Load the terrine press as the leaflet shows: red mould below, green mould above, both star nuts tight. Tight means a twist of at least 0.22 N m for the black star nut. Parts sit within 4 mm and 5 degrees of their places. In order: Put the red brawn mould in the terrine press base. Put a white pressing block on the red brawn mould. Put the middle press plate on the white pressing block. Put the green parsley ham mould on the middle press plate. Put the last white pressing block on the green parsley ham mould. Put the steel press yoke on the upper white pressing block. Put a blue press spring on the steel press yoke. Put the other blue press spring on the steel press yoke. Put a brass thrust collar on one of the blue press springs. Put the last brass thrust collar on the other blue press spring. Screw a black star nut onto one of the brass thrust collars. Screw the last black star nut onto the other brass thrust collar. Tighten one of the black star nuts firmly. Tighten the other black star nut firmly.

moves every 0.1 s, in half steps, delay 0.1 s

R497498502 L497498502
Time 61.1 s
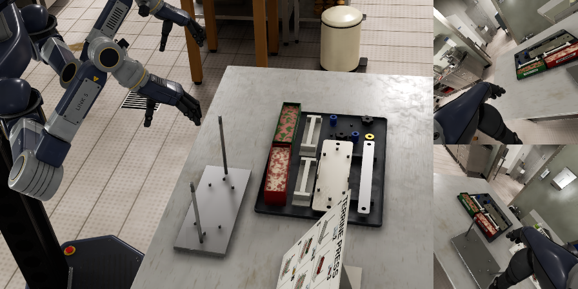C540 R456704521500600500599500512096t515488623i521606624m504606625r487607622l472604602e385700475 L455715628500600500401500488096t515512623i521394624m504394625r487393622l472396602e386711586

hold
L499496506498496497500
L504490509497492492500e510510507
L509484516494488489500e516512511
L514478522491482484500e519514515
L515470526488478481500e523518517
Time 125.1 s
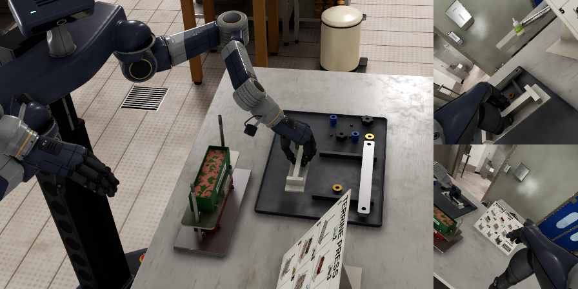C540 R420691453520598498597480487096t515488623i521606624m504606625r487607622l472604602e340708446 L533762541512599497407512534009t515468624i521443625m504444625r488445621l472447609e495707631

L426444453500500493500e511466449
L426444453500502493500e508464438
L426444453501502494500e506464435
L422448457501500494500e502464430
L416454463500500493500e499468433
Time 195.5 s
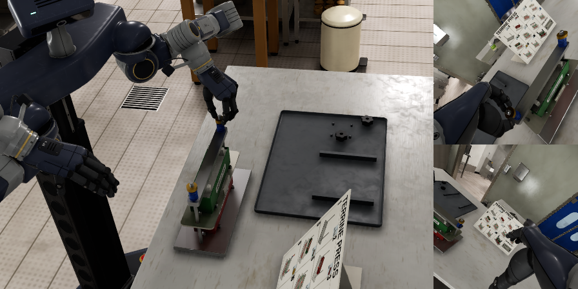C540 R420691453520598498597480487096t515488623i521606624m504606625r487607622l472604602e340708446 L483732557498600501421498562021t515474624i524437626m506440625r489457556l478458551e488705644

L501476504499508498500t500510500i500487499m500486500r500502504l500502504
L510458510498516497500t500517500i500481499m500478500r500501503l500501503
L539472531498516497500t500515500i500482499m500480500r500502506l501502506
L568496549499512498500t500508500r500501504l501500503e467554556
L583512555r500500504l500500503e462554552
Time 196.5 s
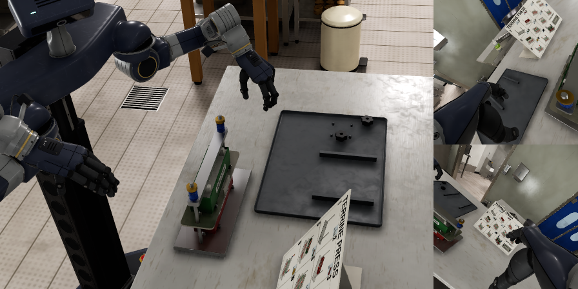C540 R420691453520598498597480487096t515488623i521606624m504606625r487607622l472604602e340708446 L511733573499600500427500568064t515493625i524414625m506414625r490459565l478460558e478722657

L585538536500482497500r500501501e492518503
L585538536499480498500e499516496
L586540533499478498500e502514493
L584540531500478497500
L584538531500478497500
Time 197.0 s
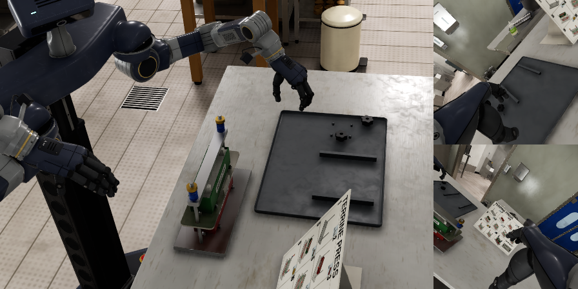C540 R420690453520598498597480487096t515488623i521606624m504606625r487607622l472604602e340708446 L535744583499600500416500554064t515493625i524414625m506414625r490460566l479460559e476727657

L584538531499478498500
L584540531499480498500
L586540530502478499500e520500477
L586538530502478499500e525496471
L586536530500478497500e526496468
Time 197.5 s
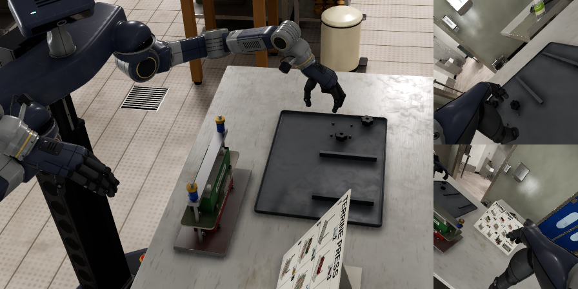C540 R420691453520598498597480487096t515488623i521606624m504606625r487607622l472604602e340708446 L559756592499600500407499536064t515493625i524414625m506414625r490460566l479460559e480730652

L586538530500478497500
L586536530499478498500
L586536530498478497500
L583534530499480496500
L570528522500482497500
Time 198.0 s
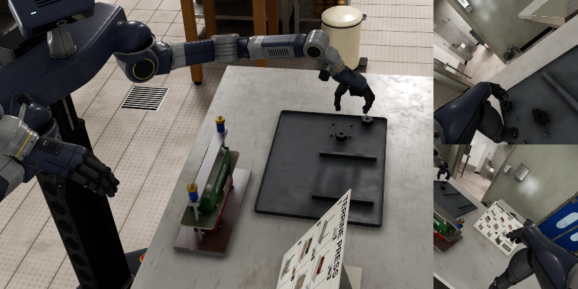C540 R420691453520598498597480487096t515488623i521606624m504606625r487607622l472604602e340708446 L583767602499600500401499516064t515493625i524414625m506414625r490460566l479460559e488729641

L551518514500486497500
L528506507
L511498501
L502496499500498497500
L499496498
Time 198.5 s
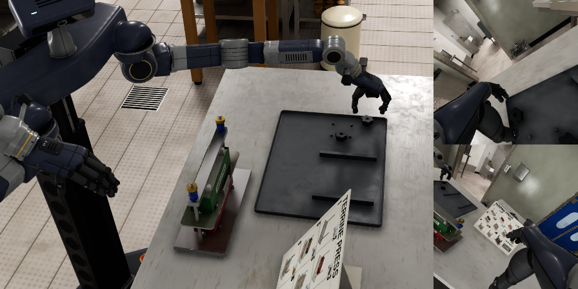C540 R420691453520598498597480487096t515488623i521606624m504606625r487607622l472604602e340708446 L595773606500600500400500507064t515493625i524414625m506414625r490460566l479460559e494727629

hold
hold
hold
hold
L496496501
L494496499
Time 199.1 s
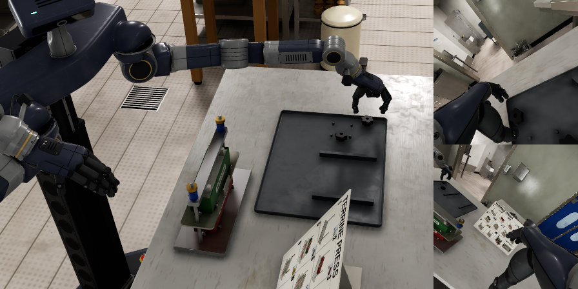C540 R420691453520598498597480487096t515488623i521606624m504606625r487607622l472604602e340708446 L595772606500600500400500506064t515493625i524414625m506414625r490460566l479460559e494727629

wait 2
L498498501
hold
L497508500t500496500i499506500m500505500
L496526501
L494538499t500496500i500506500m500505500
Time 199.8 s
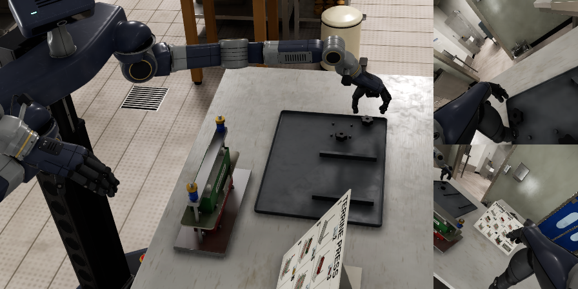C540 R420691453520598498597480487096t515488623i521606624m504606625r487607622l472604602e340708446 L595773605500600500400500506062t515492625i524415625m506415625r490460566l479460559e494727630

L494542499t500496500i500505500m500505500
L497532500t500496500i500505500m500505500
L497514500t500496500i500505500m500505500
Lt500496500i500504500m500505500
Lt499496500i500504500m501505500
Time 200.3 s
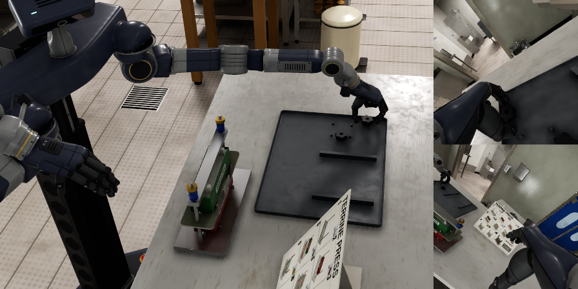C540 R420691453520598498597480487096t515488623i521606624m504606625r487607622l472604602e340708446 L595782605500600500400500506046t516486625i524424625m506424625r490460566l479460559e493732629

L497498502t499496500i500504500m501505500
Lt500495500i500504500m500505500
Lt500495500i500504500m500505500
Lt500495500i500504500m500505500
Lt500499500i500504501m500501500
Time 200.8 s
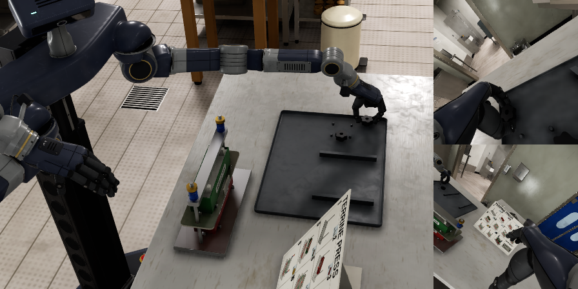C540 R420691453520598498597480487096t515488623i521606624m504606625r487607622l472604602e340708446 L594782605500600500400500506033t515479625i524431625m506432625r490460566l479460559e493732629

Li500501501
Lt500492498i500501499m500504498r500500499
Lt501484497i499504498m500507498r500500497l500500498
Lt502480496i499507498m499509497
Lt501482496i499508498r500500497l501500497
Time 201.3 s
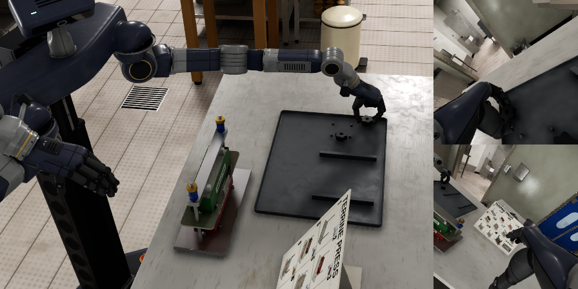C540 R420691453520598498597480487096t515488623i521606624m504606625r487607622l472604602e340708446 L594782605500600500400500506030t515477624i524432625m507433625r490460565l479460559e493732629

Li499509498m500510497r500500497
Ll501499498
Lr500500497l500500498
L497484500
L498458501r500499497l500500498e505476504
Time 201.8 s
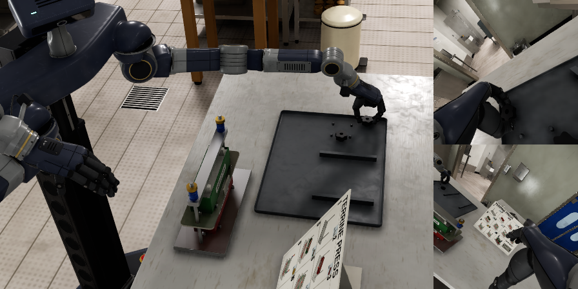C540 R420691453520598498597480487096t515488623i521606624m504606625r487607622l472604602e340708446 L594782605500600500400500506029t515476625i524432625m507433626r490460561l479460555e493732629

L486438491500502500500e501472517
L464432472500504500500e492482532
L443438455500506500500m499510496r500499498l500499498e486490538
L429452444500506500500
L424462437500506500500
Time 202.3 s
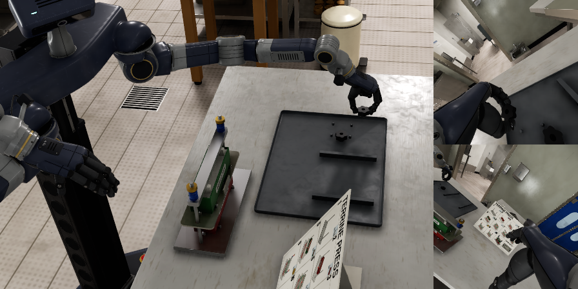C540 R420691453520598498597480487096t515488623i521606624m504606625r487607622l472604602e340708446 L588767599501600500400501509029t515476625i524432625m507433626r490459558l478460552e491727636

L422468434498508501500r500499499l500499499
L422468434500508503500e496494511
L423466436500508503500
L423464436498508501500
L423464436498508501500
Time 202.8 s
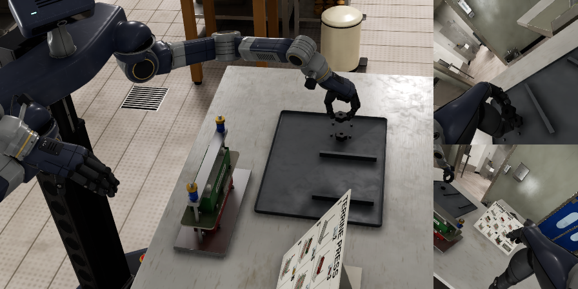C540 R420691453520598498597480487096t515488623i521606624m504606625r487607622l472604602e340708446 L567758581501600500401501516029t515476625i524433625m506433625r490458556l478458550e488727642

L423464436501508502500e510482487
L422464434501508502500e514478482
L422466434498508501500e516478475
L423466436498508501500
L424464437501508502500
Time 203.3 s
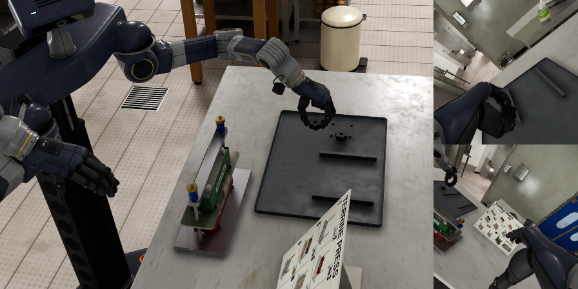C540 R420691453520598498597480487096t515488623i521606624m504606625r487607622l472604602e340708446 L546748563501600500403501523029t515476625i524433625m506433625r490458556l478458550e491723639

L423464436501508502500
L423466436498508501500e519474455
L424466437498508501500e518470448
L424466437500508500500e519472443
L423466438500508500500e516468435
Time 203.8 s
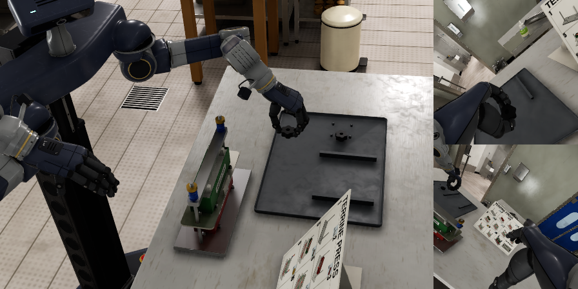C540 R420690453520598498597480487096t515488623i521606624m504606625r487607622l472604602e340708446 L525739545501600500405501530029t515476625i524433625m506433625r490458556l478458550e496716627

L424464437501508502500
L424464437500508500500e508454431
L423468438498508501500e501440439
L424464440498508501500t499483496m500509497r499499500e493426438
L425466439500506500500e488432431
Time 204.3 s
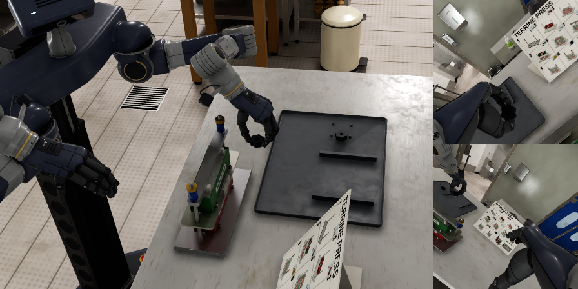C540 R420691453520598498597480487096t515488623i521606624m504606625r487607622l472604602e340708446 L504730527501600500407501537029t515476625i524433625m506433625r490458556l478458550e499704609

L424468437500508500500e485456421
L424472437500508500500e482472418
L421480437498508501500e478478419
L420488435498508501500
L420498435500508500500
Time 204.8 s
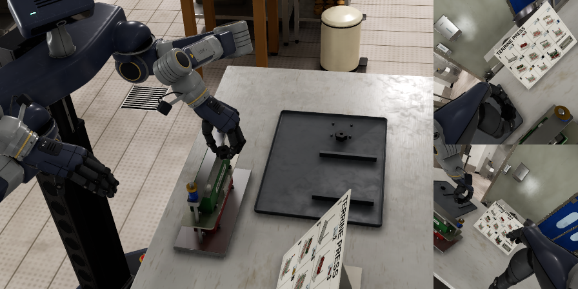C540 R420691453520598498597480487096t515488623i521606624m504606625r487607622l472604602e340708446 L483722508501600500410501544029t514476625i524433625m506433626r489457556l478458550e494692587

L429504444500508500500
L444506457e471494446
L462504474498504501500t502483496
L483502491
L496500501
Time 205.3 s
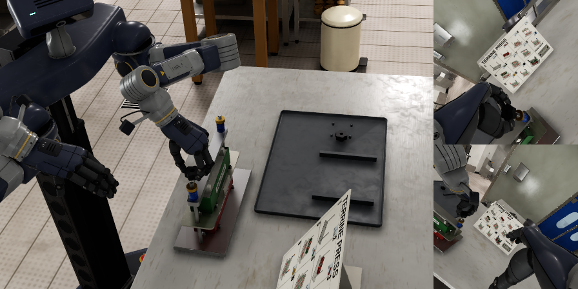C540 R420691453520598498597480487096t515488623i521606624m504606625r487607622l472604602e340708446 L466723494500600500413500549029t514476625i524433625m506433626r489457556l478458550e486690570

L500500503
hold
hold
hold
hold
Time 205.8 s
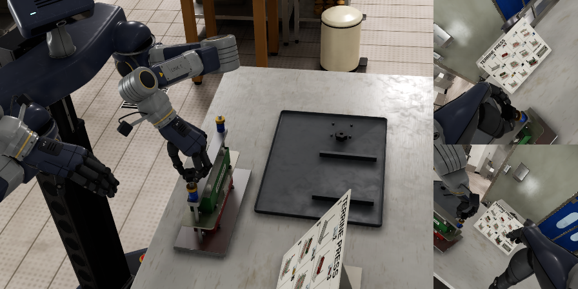C540 R420691453520598498597480487096t515488623i521606624m504606625r487607622l472604602e340708446 L466723493500600500413500549029t515477625i524433625m506433626r489457556l478458550e486690569

hold
L500498507
L500498507
hold
hold
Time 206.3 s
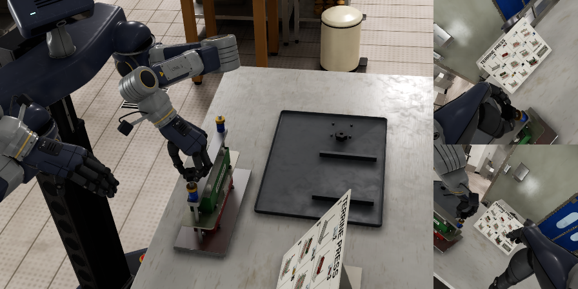C540 R420691453520598498597480487096t515488623i521606624m504606625r487607622l472604602e340708446 L466723494500600500413500549029t515477625i524433625m506433626r489457556l478458550e487690570

L498506504497500500500
L498514504496500501500
L500512503
L500506503
L498504504
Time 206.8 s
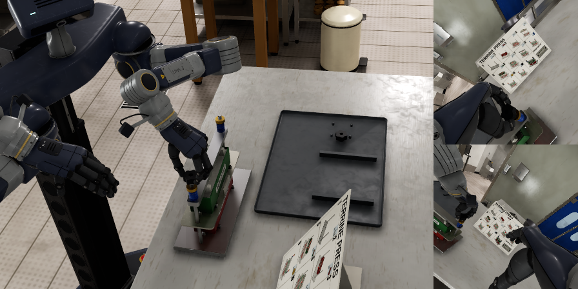C540 R420691453520598498597480487096t515488623i521606624m504606625r487607622l472604602e340708446 L466725494500600498413501549029t515477625i524433625m506433626r489457556l478458550e487692570

L498502501
L500504503i498509497
L500504503
L500506503
L500506503500508500500
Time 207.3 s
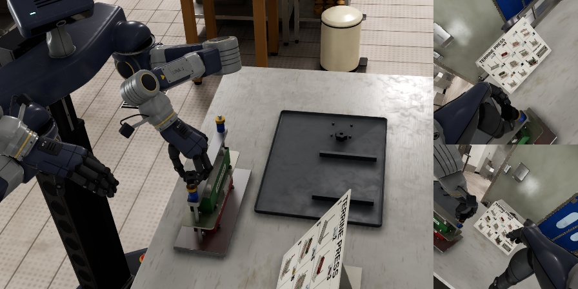C540 R420691453520598498597480487096t515488623i521606624m504606625r487607622l472604602e340708446 L466726494500600498413501549029t515477625i523433625m506433625r489457556l478458550e488692570

L500506503500546500500
L500506503500586500500e539534564
L500502507500604497500
L500500507498602497500
L500500507497564500500
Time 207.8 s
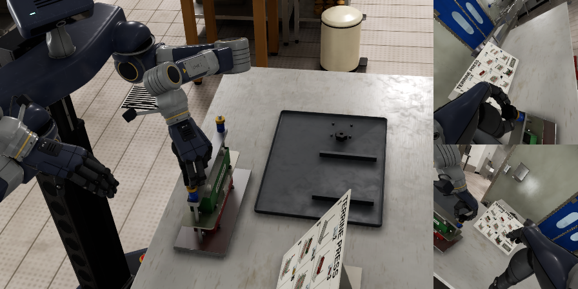C540 R420691453520598498597480487096t515488623i521606624m504606625r487607622l472604602e340708446 L466726493500600499459501591028t517476625i523432625m506434625r489457556l478458550e494699581

L501500504
L501500504500504500500t497484495i499511497
hold
hold
hold
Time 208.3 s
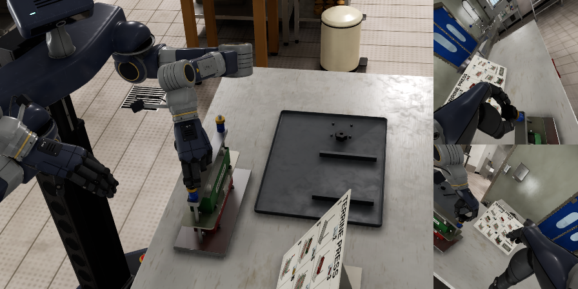C540 R420691453520598498597480487096t515488623i521606624m504606625r487607622l472604602e340708446 L465726493499600498477502597028t516476624i523432625m506433625r489457556l478458550e496705584

Lt498488497i499508498m500507498
Lt499496499i500503499m500502499
Lt500501500i500499500m500499500
L502496506t500502500i500498500m500498500
L503474508t500503500i500497500m500497500
L509452511t500504500i500497500m500496500e497470502
L530454533500498500500t499511500i500488500m500487500r500502504l501502504e505476529
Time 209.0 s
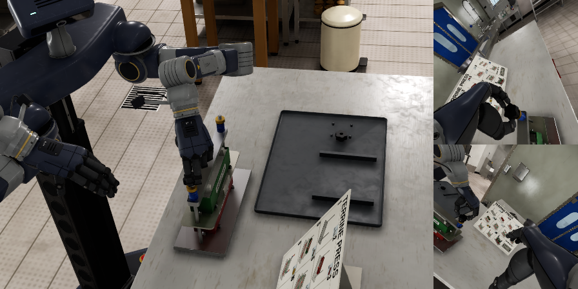C540 R420691453520598498597480487096t515488623i521606624m504606625r487607622l472604602e340708446 L466723494499600498477502597035t516479624i524428625m506430625r489457556l478458550e496704584

L557468557500496500500t499513500i500486500m500484500r500501503l500501503
L572484568500496500500r500502506l501502505
L578498572500494500500r500500504
L576510570502494499500m500499500r500500504l500500502e509522574
L572518568502496499500l500500502e504524575
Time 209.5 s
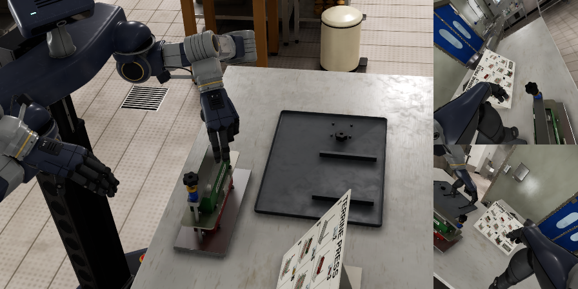C540 R420691453520598498597480487096t515488623i521606624m504606625r487607622l472604602e340708446 L484718510500600498473502596063t515492624i524414625m506414625r490459562l478461556e499704599

L569528568500496500500r500500502l501501502
L569534568500494500500l501501503
L571538566502494499500r500500501
L570542565502494499500r500501501e488538560
L569544563500494500500e484540558
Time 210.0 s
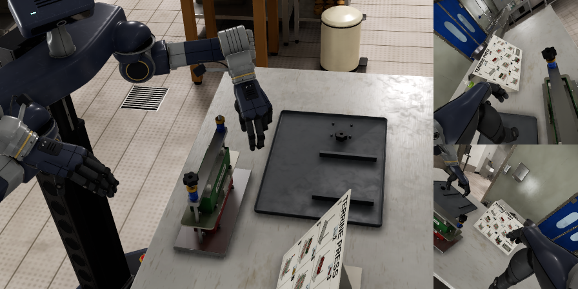C540 R420691453520598498597480487096t515488623i521606624m504606625r487607622l472604602e340708446 L504727528500600498468502595064t515493624i524414625m506414625r490459565l479461559e498715619

L567544565500494500500e482538552
L567544565
L567544565502496499500
L567544562502494499500
L567546562502494499500e482524529
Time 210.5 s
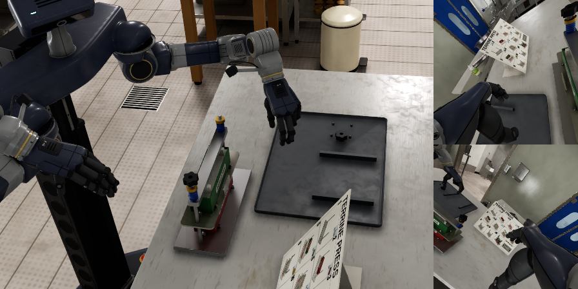C540 R420691453520598498597480487096t515488623i521606624m504606625r487607622l472604602e340708446 L523739545500600499464501593064t515493624i524414625m506414625r490460566l479461560e493726633

L567546562500494500500e480522530
L566544563500494500500
L566542563502494499500
L567544562502494499500
L569544563500494500500
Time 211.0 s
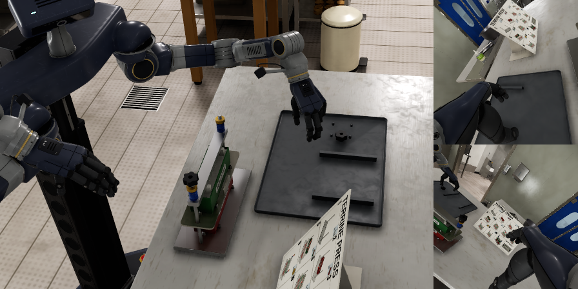C540 R420691453520598498597480487096t515488623i521606624m504606625r487607622l472604602e340708446 L542752562500600500458500591064t515493624i524414625m506414625r490460566l479461560e488733640

L567544565500494500500e495508504
L566544563e498502501
L566544560500496497500e502500496
L566544560500494497500
L563542560502494499500
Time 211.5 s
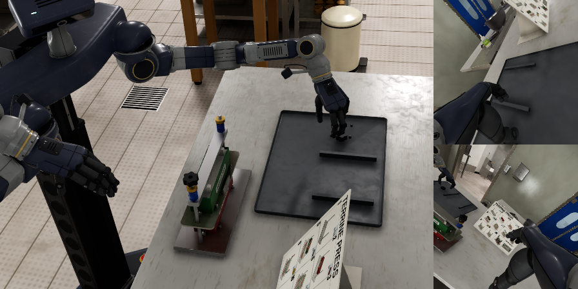C540 R420691453520598498597480487096t515488623i521606624m504606625r487607622l472604602e340708446 L561765580500600500454500589064t515493624i524414625m506414625r490460566l479461560e487735640

L552534548
L538524536502496499500
L520512523
L506502508
hold
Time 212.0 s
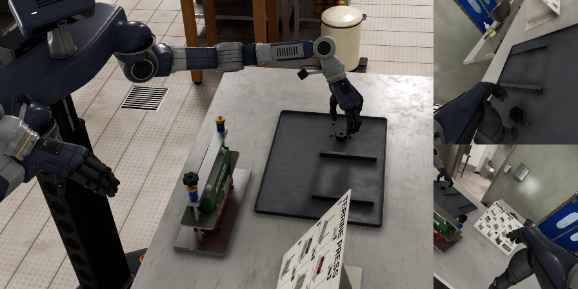C540 R420691453520598498597480487096t515488623i521606624m504606625r487607622l472604602e340708446 L572773590500600500451500587064t515493624i524414625m506414625r490460566l479461560e489734636

L498498501
hold
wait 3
L496498498
hold
L496500498
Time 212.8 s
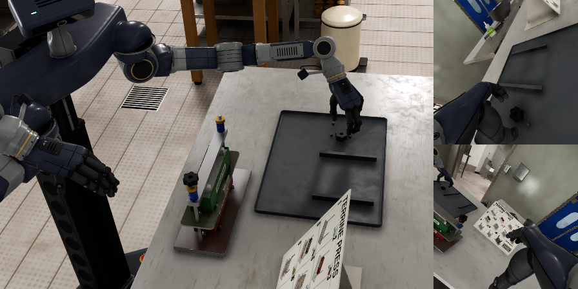C540 R420691453520598498597480487096t515488623i521606624m504606625r487607622l472604602e340708446 L572772590500600500451500587064t515493624i524414625m506414625r490460566l479461560e489734636

L497500500
hold
hold
L496514501t500494501i500506501m500505500
L494532499
L494540499t500495500i500505500m500505500
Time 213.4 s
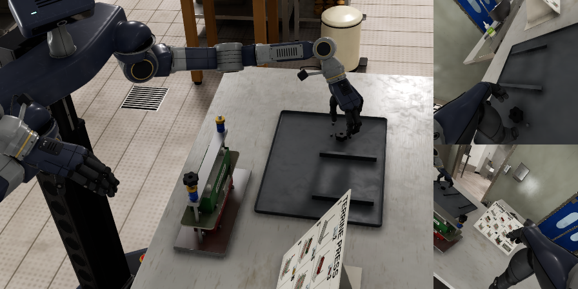C540 R420691453520598498597480487096t515488623i521606624m504606625r487607622l472604602e340708446 L572774589500600500451500587061t515491624i524415625m506415626r490460566l479461560e489735636

L496538501497500500500t500497500i500505500m500505500
L498522501t500497500i500506500m500505500
L498506501500500500500t500496500i500505500m500505500
L497498500t500496500i500506500m500505500
Lt500496500i500506500m500505500
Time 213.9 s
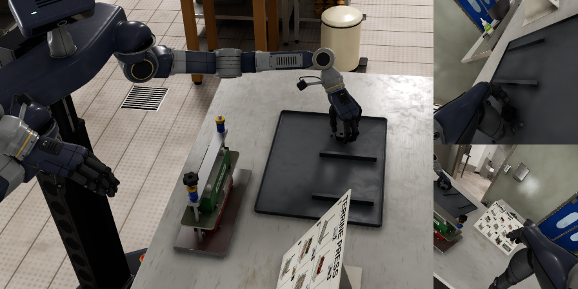C540 R420691453520598498597480487096t515488623i521606624m504606625r487607622l472604602e340708446 L571782589500600499451501587045t515485625i524425626m506424626r490460566l479461560e488739635

Lt500496500i500506500m500506500
Lt500495500i500507500m500506500
Lt500495500i500507500m500506500
Lt500495500i500504500m500506500
Lt500498499m500501499
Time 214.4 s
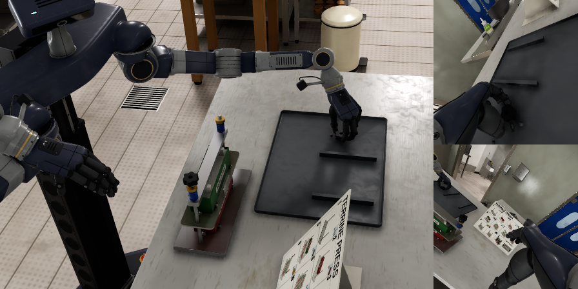C540 R420691453520598498597480487096t515488623i521606624m504606625r487607622l472604602e340708446 L571782589500600500451500587031t515479625i524434626m506432626r490460566l479461560e488739635

Lt501491498i499505498m500503498l500499499
Lt501484496i499508497m500506497r500500497l501500497
Lt502480495i498510497m500508497l501500497
Lr500500497l501499497
Lt502482496r500500497l501499497
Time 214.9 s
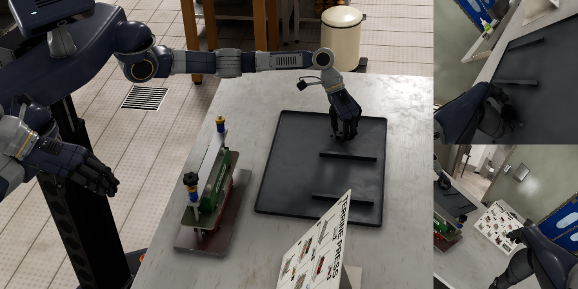C540 R420691453520598498597480487096t515488623i521606624m504606625r487607622l472604602e340708446 L571782589500600500451500587028t515478624i524435626m506433625r490460563l479461557e488739635

hold
Lr500499497l500500498
hold
R498494501e500494500 L498492501r500499497l500500498e501488502
R497484502e500484500 L498482501e501478502
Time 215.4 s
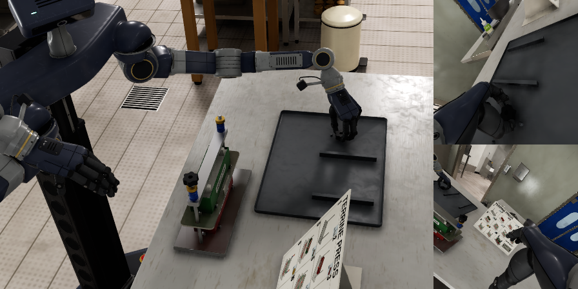C540 R420690453520598498597480487096t515488623i521606624m504606625r487607622l472604602e340708446 L571782589500600500451500587028t515477624i524435626m506433625r490459559l479460553e488739635

R496472501e502474499 L498470501e502470499
R496462501e502464499 L497462500r500499498l500499499e500464497
R498454501e504456499 L497454500e503458498
R498452501e504454499 L498452501e503458498
R498456501e504458499 L498456501e502460499
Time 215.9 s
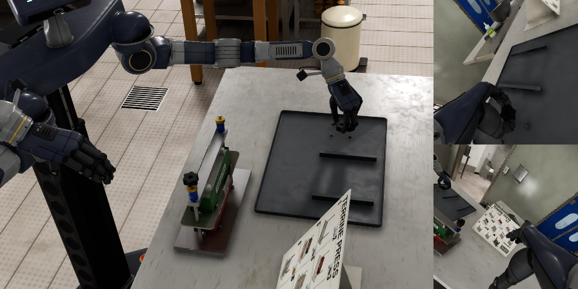C540 R420681453520598498597480487096t515488623i521606624m504606625r487607622l472604602e340700446 L571772589500600500451500587028t515477624i524435626m506433625r490458556l478459551e488730636

R498464501e502464499 L497462500e500464497
R498464501e502464499 L497462502e500462497
R496460501e502462499 L497460502e500458497
R496458501e502460499 L498458501e502456496
R497458502e500458500 L497456500e502458496
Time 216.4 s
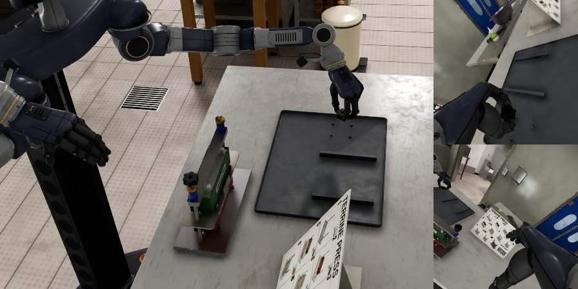C540 R420669453520598498597480487096t515488623i521606624m504606625r487607622l472604602e340688446 L571761589500600500451500587028t515477624i524435626m506433625r490458556l478459551e488719636

R498458501e500458500 L497456500e502458496
R498458501e502458499 L498456501e502456499
R498458501e502460499 L498458501e502458499
R497462502e502464499 L498462501e500462497
R497460502e502462499 L497460500e500462497
